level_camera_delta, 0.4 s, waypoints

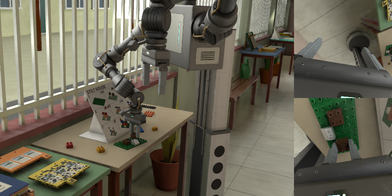R -39 683 1792, 0 100 1, -77 -1 64, 30. L 31 259 1114, 0 100 0, -39 0 92, 110. Base. Camera 725, 1 26 97, 100 -4 0

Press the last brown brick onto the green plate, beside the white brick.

R500512499500500500470 L500500500 B500500500
